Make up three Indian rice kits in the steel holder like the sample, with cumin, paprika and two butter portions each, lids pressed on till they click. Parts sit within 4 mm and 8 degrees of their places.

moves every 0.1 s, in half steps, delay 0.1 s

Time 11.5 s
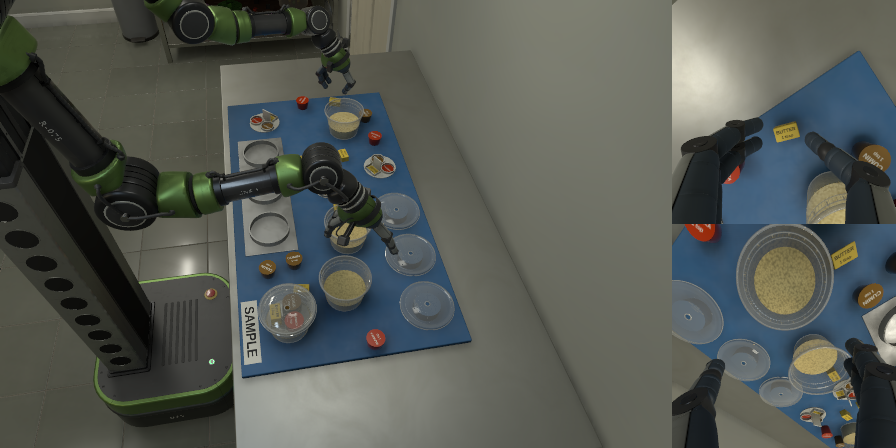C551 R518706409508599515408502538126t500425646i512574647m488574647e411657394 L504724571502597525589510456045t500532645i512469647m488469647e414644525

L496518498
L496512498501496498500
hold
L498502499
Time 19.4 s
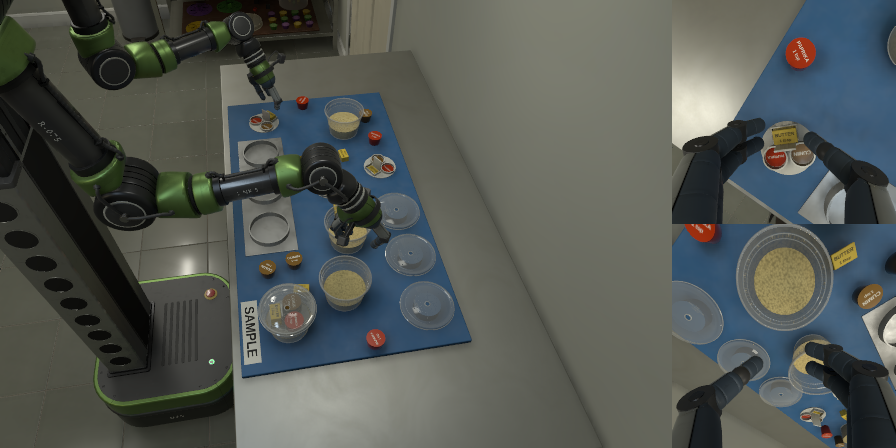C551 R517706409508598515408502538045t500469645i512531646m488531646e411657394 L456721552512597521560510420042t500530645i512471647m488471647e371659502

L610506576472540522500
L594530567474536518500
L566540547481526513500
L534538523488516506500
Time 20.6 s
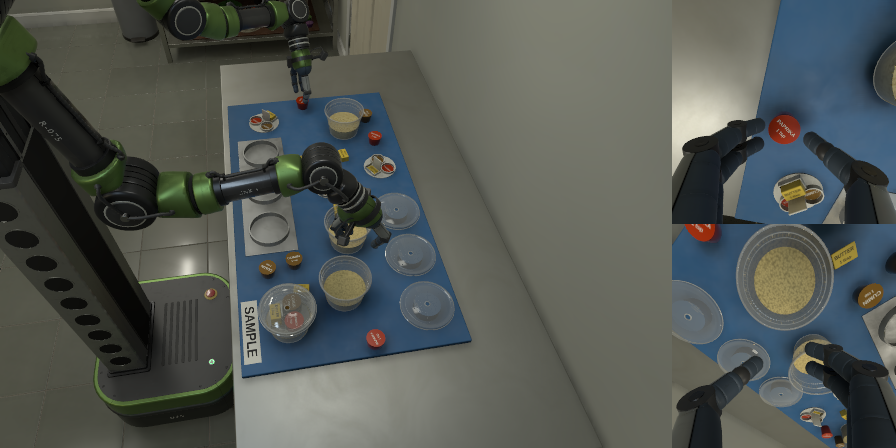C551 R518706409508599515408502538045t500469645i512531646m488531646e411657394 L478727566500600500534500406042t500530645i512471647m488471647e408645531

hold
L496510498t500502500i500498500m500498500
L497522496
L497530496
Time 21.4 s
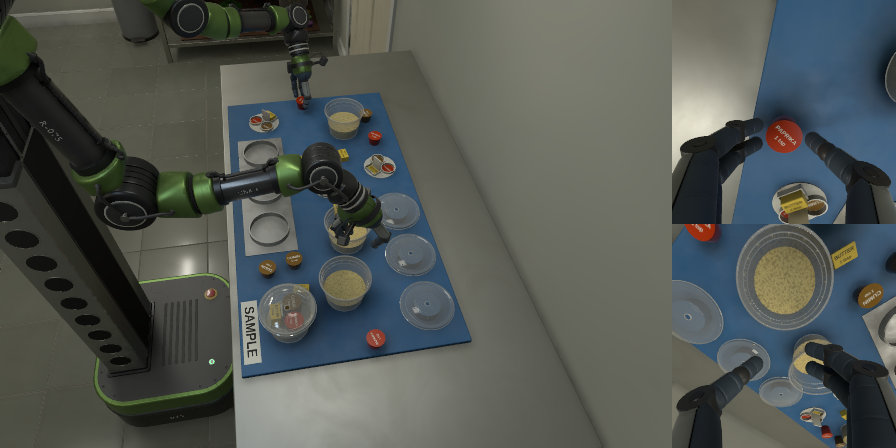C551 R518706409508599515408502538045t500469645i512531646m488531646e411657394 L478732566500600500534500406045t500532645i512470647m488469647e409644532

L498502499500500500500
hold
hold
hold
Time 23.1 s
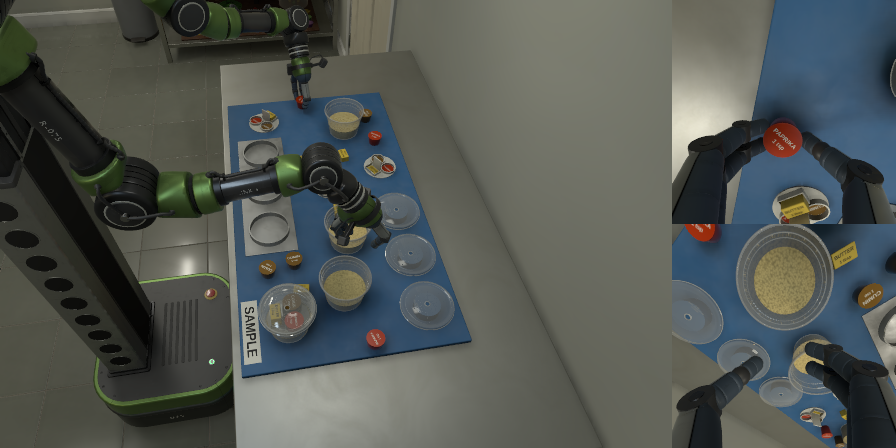C551 R518706409508599515408502538045t500469645i512531646m488531646e411657394 L478733566500600500534500406032t500525645i512476646m488476646e409644532

L448436469i500506499
L415426451
L380428432500502500500
L359438420
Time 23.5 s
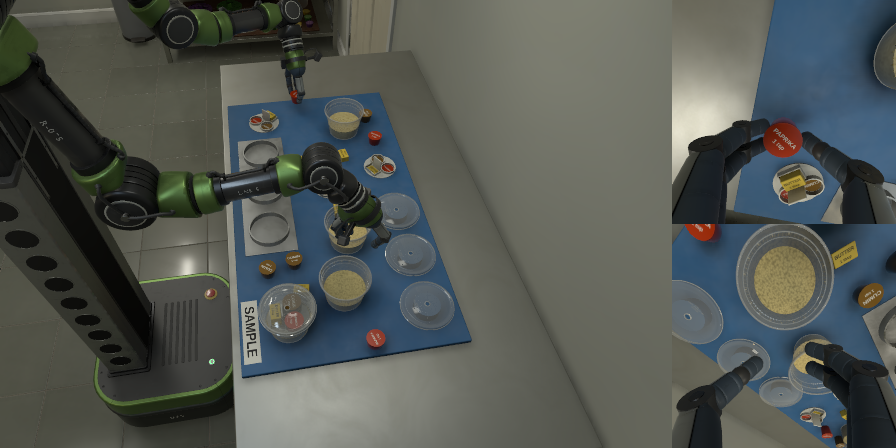C551 R518706409508599515408502538045t500469645i512531646m488531646e411657394 L472725563500600500534500406032t500525645i512476646m488476646e400650525

L357462419
L368488424499502502500
L402512445
L440526467
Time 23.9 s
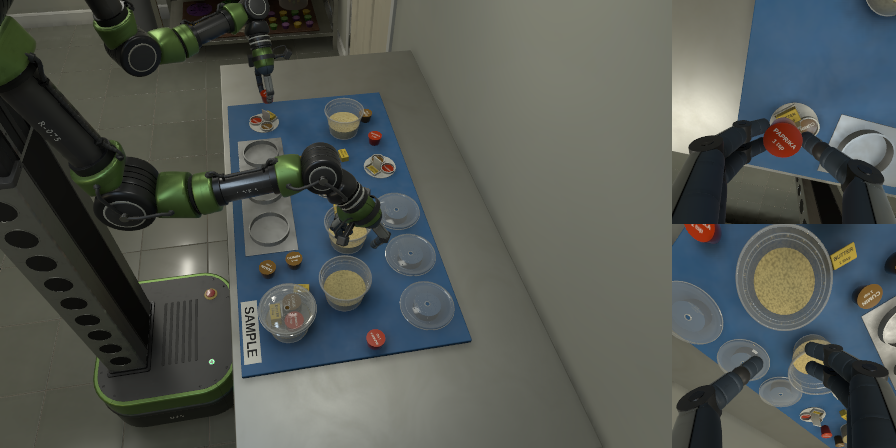C551 R517706409508598515408502538045t500469645i512531646m488531646e411657394 L450718551501600501533500406032t500525645i512476646m488476646e380658509

L474526485
L492520494
hold
hold
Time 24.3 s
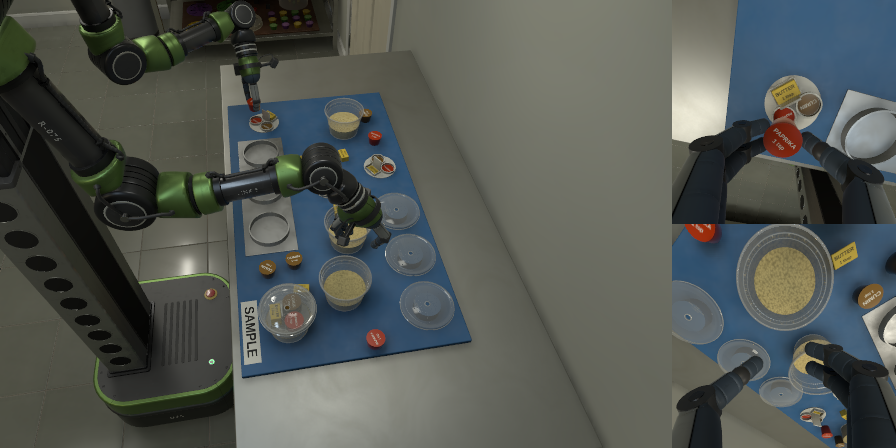C551 R518706409508599515408502538045t500469645i512531646m488531646e411656394 L443722547500600500532500405032t500525645i512476646m488476646e374659505

hold
hold
hold
hold
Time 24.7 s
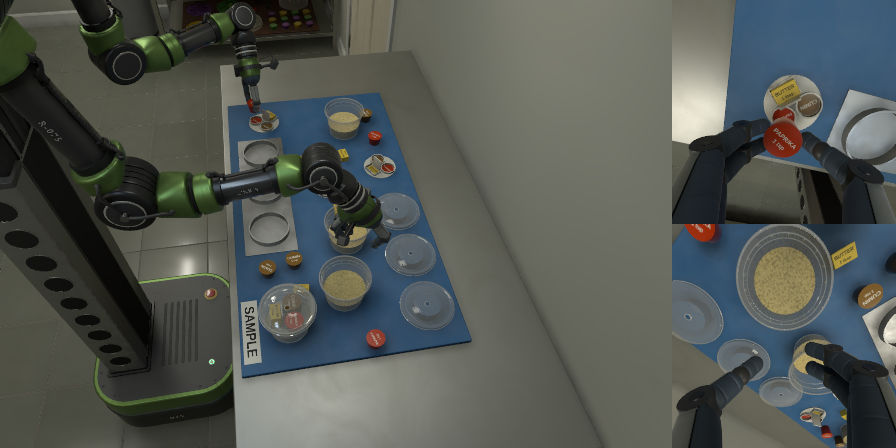C551 R518706409508598515408502538045t500469645i512531646m488531646e411657394 L443722546500600500532500405032t500525645i512476646m488476646e374659505

L498514499
L496528498
L496540498
L496544500
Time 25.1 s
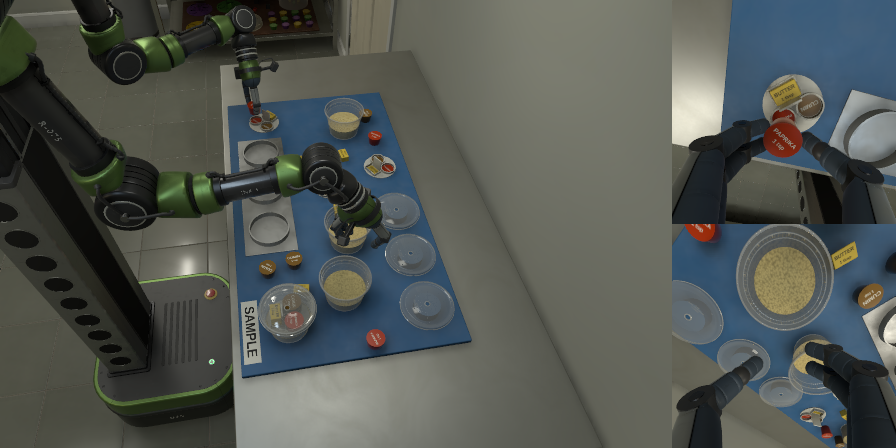C551 R518706409508599515408502538045t500469645i512531646m488531646e411657394 L443725546500600500532500405032t500525645i512476646m488476646e374659505

L497540501501500498500
L498534499
L498526499
L498518499
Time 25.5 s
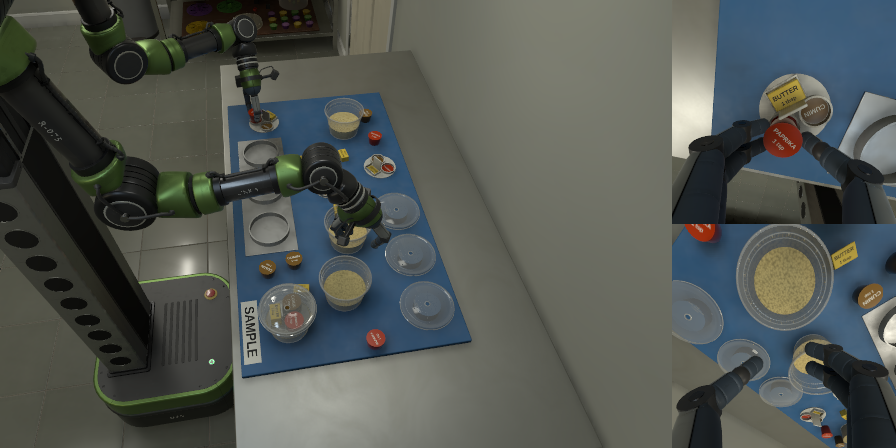C551 R518706409508599515408502538045t500469645i512531646m488531646e411657394 L443732546500600500532500405032t500525645i512476646m488476646e375659505

hold
hold
hold
hold
Lt500496499i500504499m500504499
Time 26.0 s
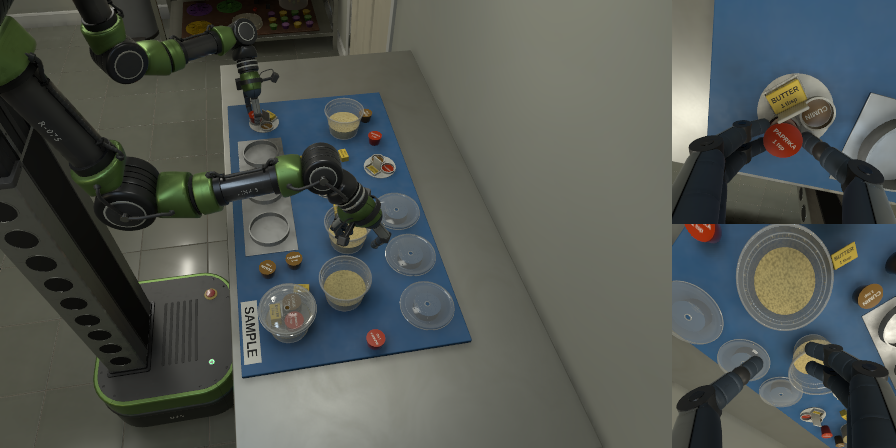C551 R517706409508598515408502538045t500469645i512531646m488531646e411657394 L443733546500600500532500405032t500525645i512476646m488476646e375659505

Lt500499500i500501500m500501500
Lt500501500i500499500m500499500
Lt500502500i500497500m500497500
Lt500502500i500497500m500497500
Lt500502500
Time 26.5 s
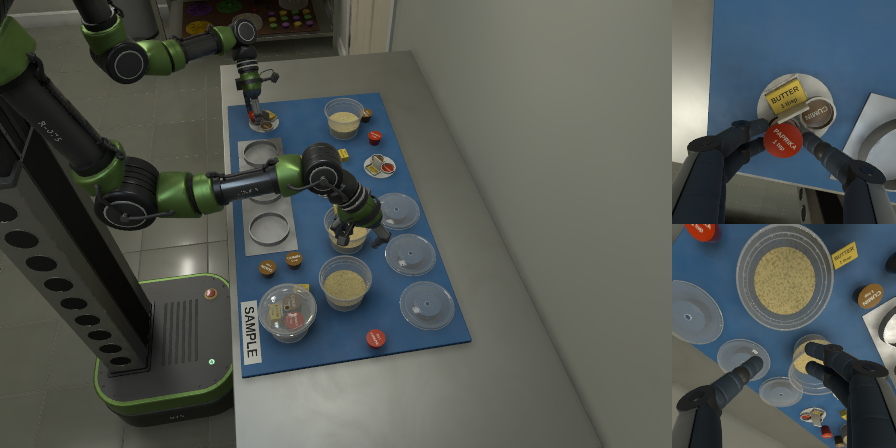C551 R518706409508599515408502538045t500469645i512531646m488531646e411657394 L443733546500600500532500405036t500528645i512474646m488474647e375659505

Lt500501500i500498500m500498500
Li500498500m500498500
L498488499t500501500
L498468499
L502444496
L508426493
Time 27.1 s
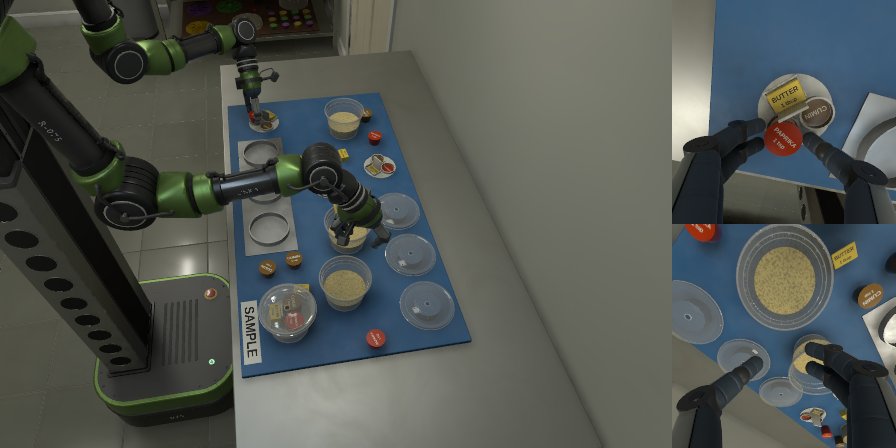C551 R518706409508599515408502538045t500469645i512531646m488531646e411657394 L443732546500600500532500405040t500529645i512472647m488472647e375659505

L532420480502504496500
L571424458503508493500
L607436438503512488500
L633448424504514486500
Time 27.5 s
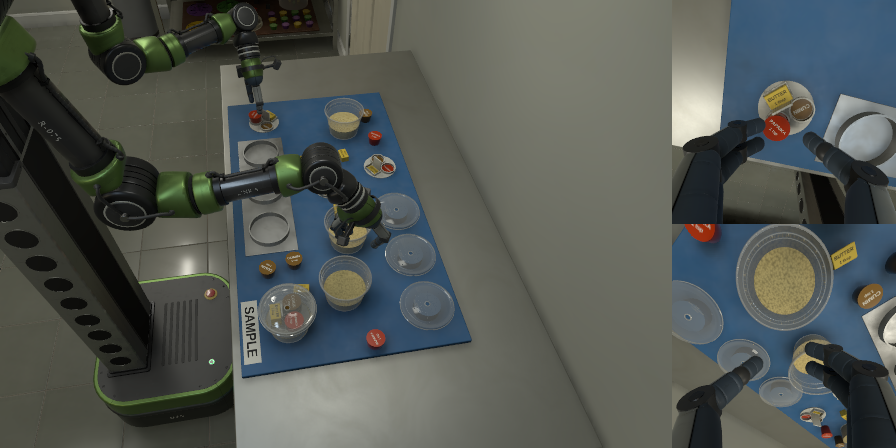C551 R517706409508599515408502538045t500469645i512531646m488531646e411657394 L447720544502600501531501405041t500529645i512472647m488472647e375659505

L645462418505514485500
L649474414507514486500
L651484410508514484500
L651494410508514484500
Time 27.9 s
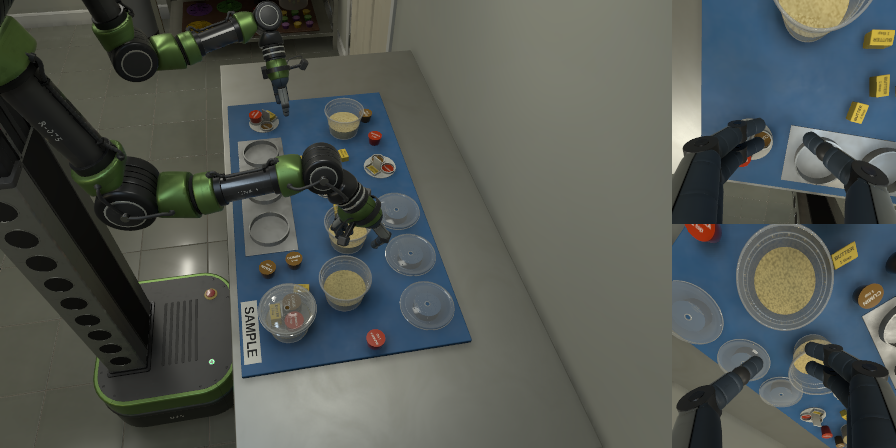C551 R518706409508599515408502538045t500469645i512531646m488531646e411657394 L470713532509599504523502403041t500529645i512472647m488471647e383658507

L650508412508514484500
L649524414508516484500
L637544421507514486500
L613564434506512487500
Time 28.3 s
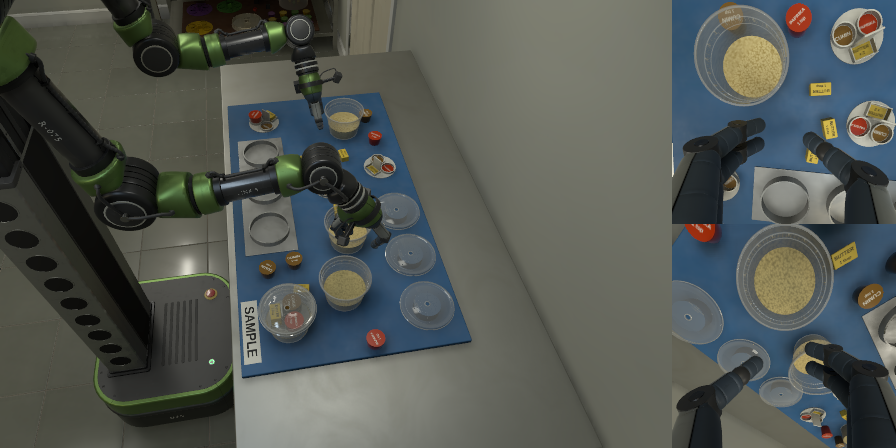C551 R518706409508599515408502538045t500469645i512531646m488531646e411657394 L495714518517598508516505401041t500529645i512472647m488471647e399654508

L580572454504508491500
L543564474
L516546490
L503528499
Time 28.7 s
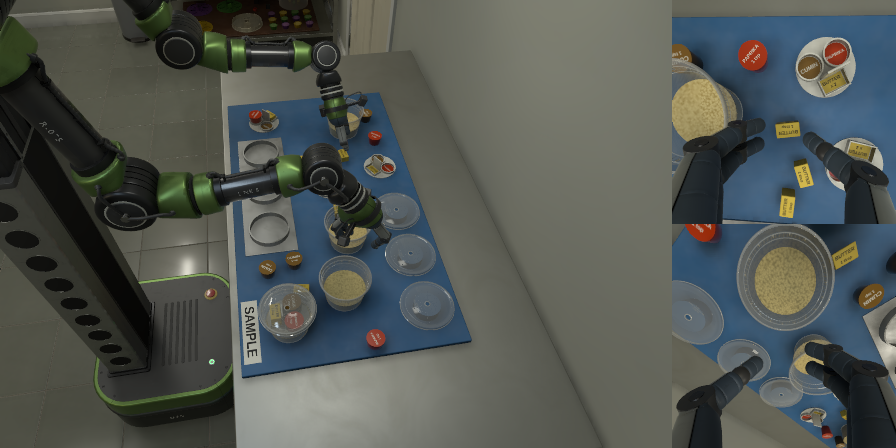C551 R518706409508599515408502538045t500469645i512531646m488531646e411657394 L511724509522597509511507401041t500529645i512472647m488471647e413648507

L497514501
L497506501501500498500
hold
hold
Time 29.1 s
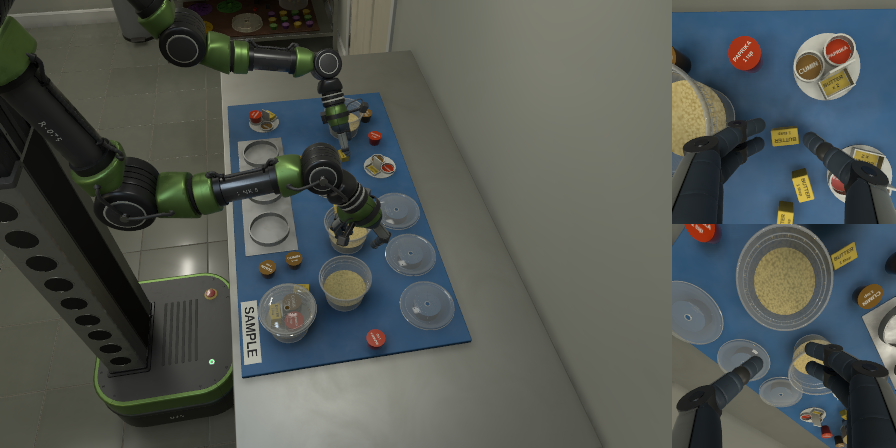C551 R517706409508598515408502538045t500469645i512531646m488531646e411657394 L511728508523597509511507401041t500529645i512472647m488471647e414647507

hold
hold
L496512498t500502501i500498500m500498500
L496526498501502498500
L496532498t500502500
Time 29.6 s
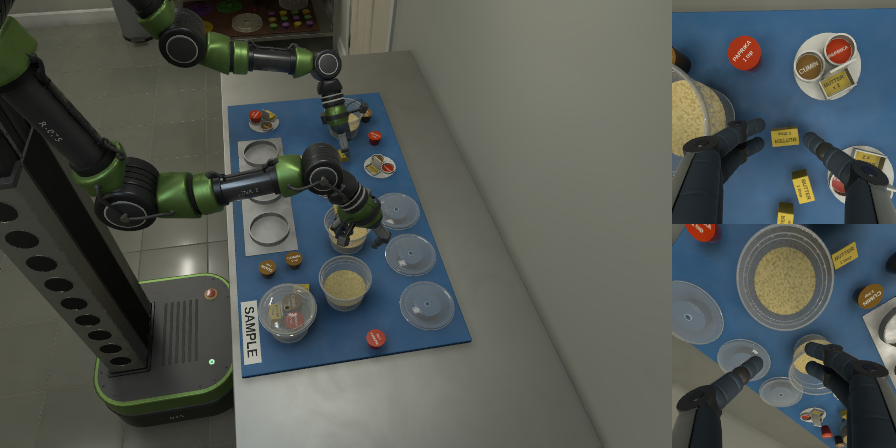C551 R518706409508598515408502538045t500469645i512531646m488531646e411657394 L511728508524597510511507401041t500530645i512471647m488471647e414648507

L496530500t500501500
L496522500
L497516501
hold
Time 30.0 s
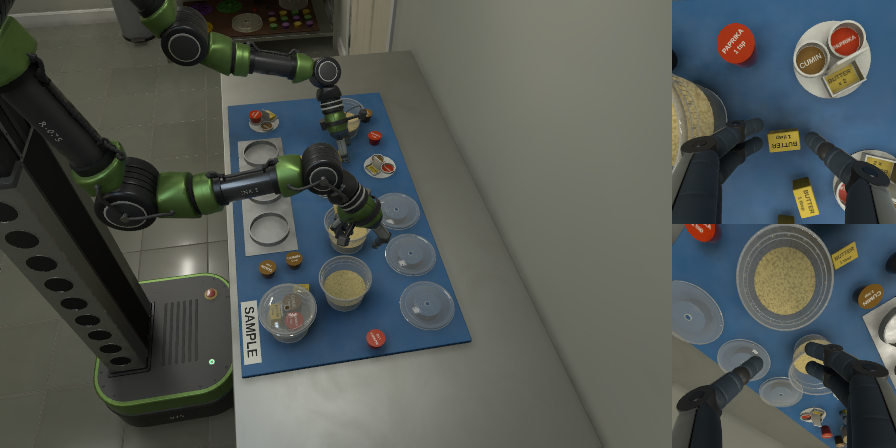C551 R518706409508598515408502538045t500469645i512531646m488531646e411657394 L511734508524596510510508401045t500531646i512470647m488470647e416647507

hold
hold
L498498499
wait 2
Lt500495500i500505500m500505500
hold
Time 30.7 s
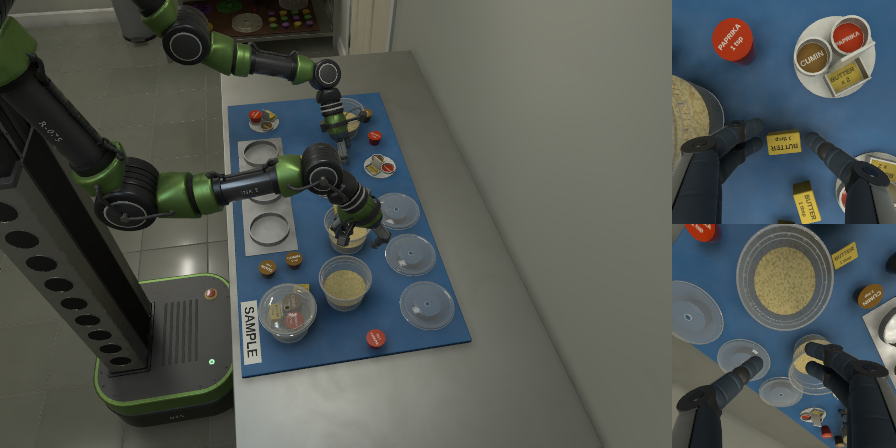C551 R518706409508598515408502538045t500469645i512531646m488531646e411657394 L511735508524596510510508401045t500531646i512470647m488470647e416646508

Lt500495500i500505500m500505500
Lt500495500i500505500m500505500
Lt500498500i500501500m500502500
Lt500494498i500504499m500504499
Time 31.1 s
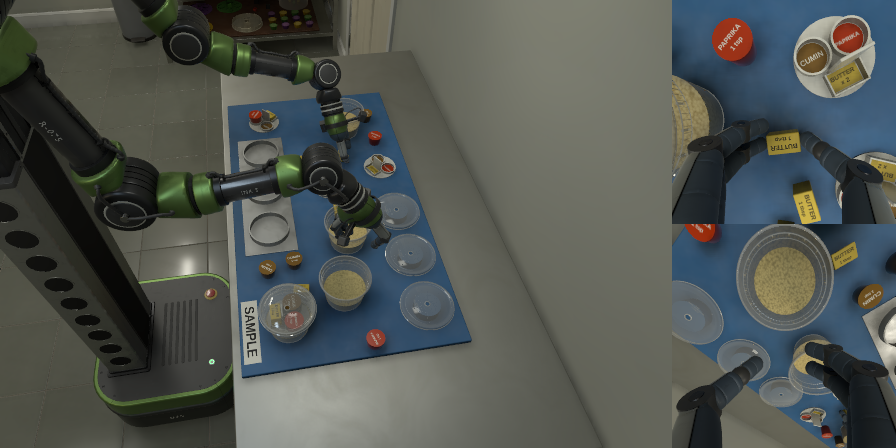C551 R518706409508598515408502538045t500469645i512531646m488531646e411657394 L511735508524596510510508401033t500525646i512476647m488475647e416646507

Lm500504499
L498496499t500494498i500504499m500505498
L496486498m500506499
L496470494500502500500t500497500
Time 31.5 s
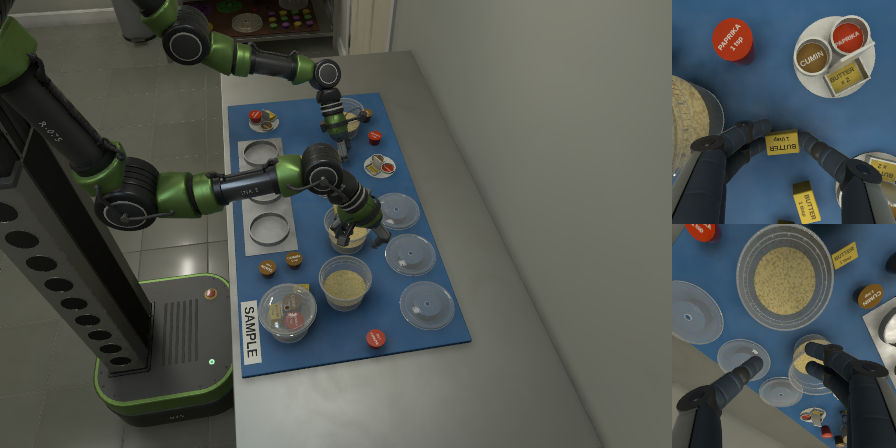C551 R518706409508598515408502538045t500469645i512531646m488531646e411657394 L511735508524596510510508401029t500523645i512479646m488475647e416646507

L495448473504510502500
L493426439508522502500m500507498
L489418402514534502500
L487424374519544502500t500495499i500501500
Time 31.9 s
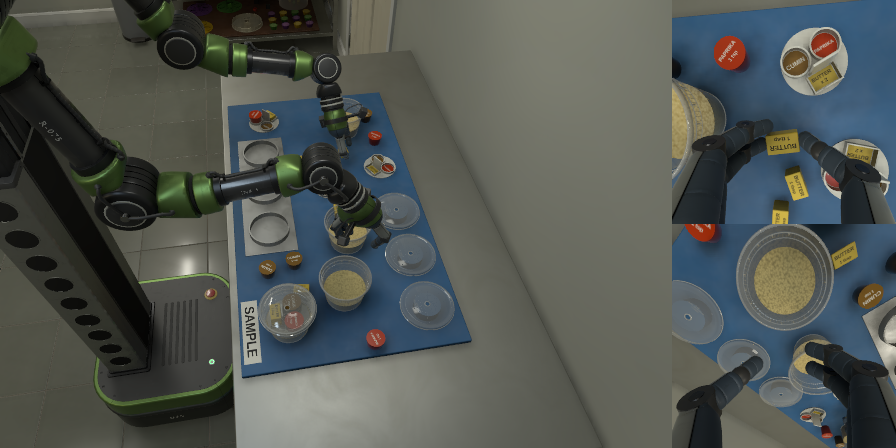C551 R518706409508599515408502538045t500469645i512531646m488531646e411657394 L510726503525596510503510401029t500524645i512480646m488476647e413648506

L486450367521546503500
L489482379518542504500
L491508412514532504500
L494522448
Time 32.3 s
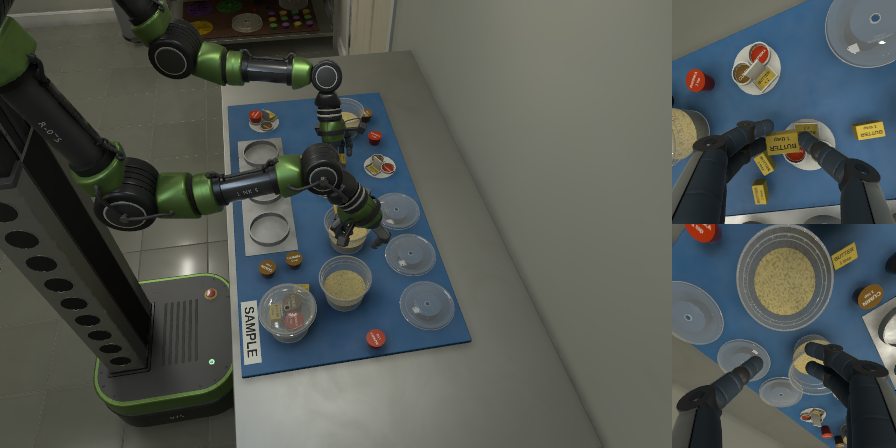C551 R517706409508598515408502538045t500469645i512531646m488531646e411657394 L509719483526595515479521404028t500523645i512481645m488476647e412649498

L495522478
L496516494
L496508498
L498504499
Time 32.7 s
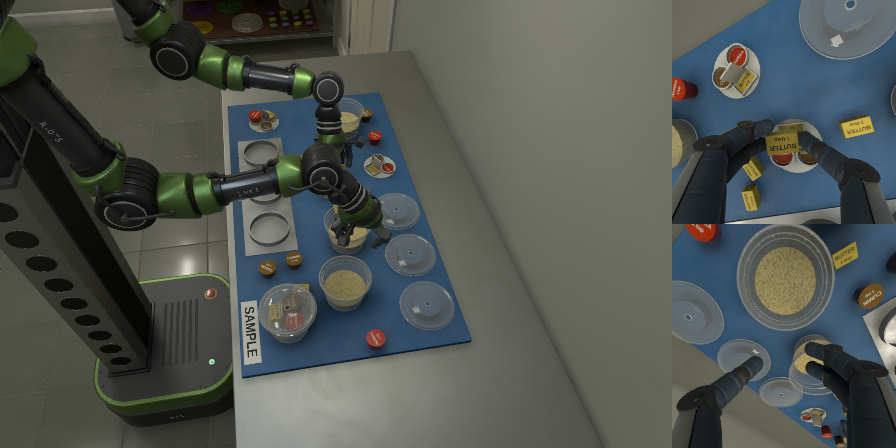C551 R518706409508598515408502538045t500469645i512531646m488531646e411657394 L508723478526595516473523406028t500523645i512481645m488476647e414648495

hold
hold
hold
hold
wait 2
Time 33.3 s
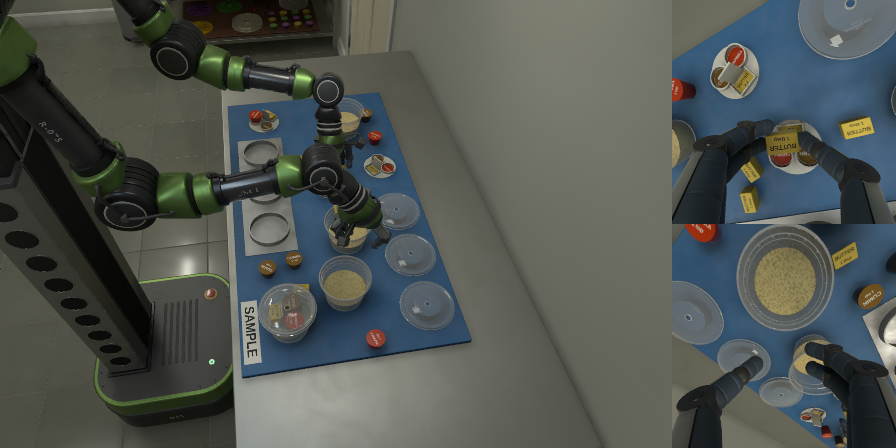C551 R518706409508598515408502538045t500469645i512531646m488531646e411657394 L509723478526595515473522406028t500523645i512481645m488476647e414648495

L496498503
hold
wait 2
L496514500501502498500
L492528498
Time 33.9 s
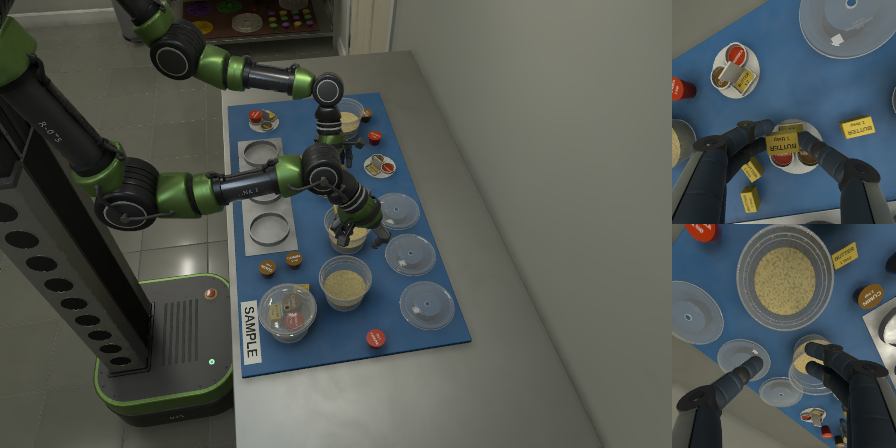C551 R518706409508598515408502538045t500469645i512531646m488531646e411657394 L508723479526595515473522406028t500523645i512481645m488476647e414648495

L489542499
L489544499
L492538498
L495528496
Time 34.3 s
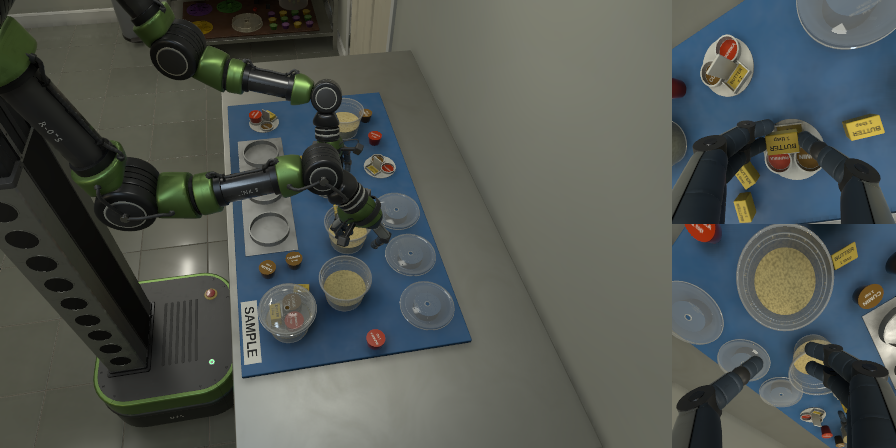C551 R518706409508598515408502538045t500469645i512531646m488531646e411657394 L508729478527595516473523407028t500523645i512481645m488476647e414648495

L496518494
L496514494496500498500
L497512501485500499500
L498510508473500501500
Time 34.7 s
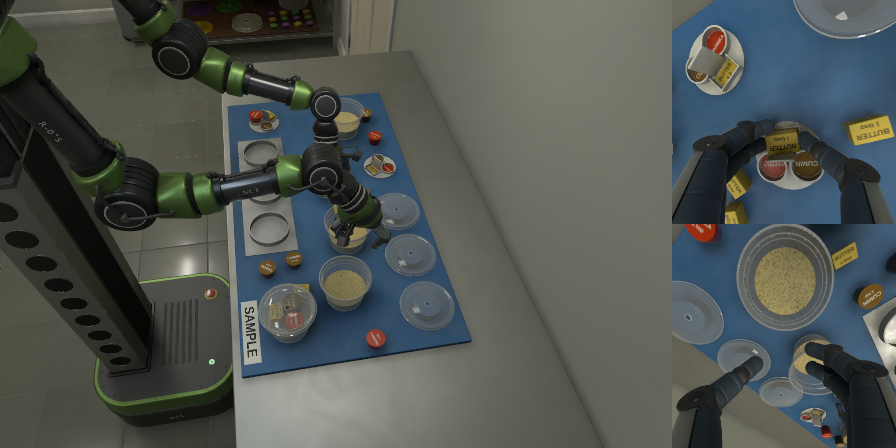C551 R518706409508598515408502538045t500469645i512531646m488531646e411657394 L507733477527595515473523407028t500523645i512481645m488476647e416647495

L498506508473500501500
hold
hold
hold
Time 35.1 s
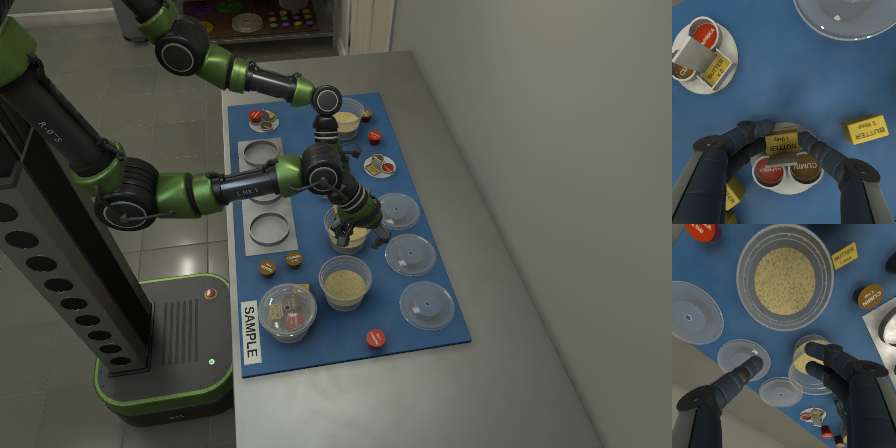C551 R518706409508598515408502538045t500469645i512531646m488531646e411657394 L507734478527596503473511404028t500523645i512481645m488475646e417646497

L497500501
hold
Lt500498500m500503500
Lt500501500m500501500
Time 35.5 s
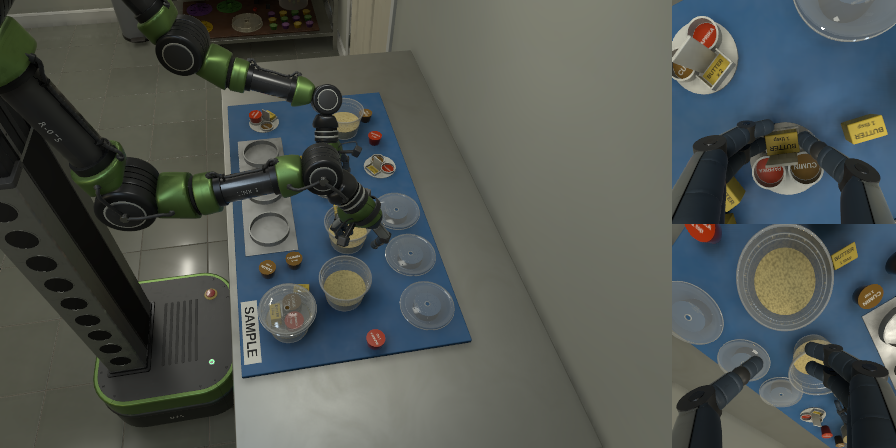C551 R518706409508598515408502538045t500469645i512531646m488531646e411657394 L507734478527596502473510404028t500523645i512481645m488475646e417646498

Lt500502500i500498500m500498500
Lt500503500i500497500m500497500
Lt500504500i500495500m500496500
Lm500496500
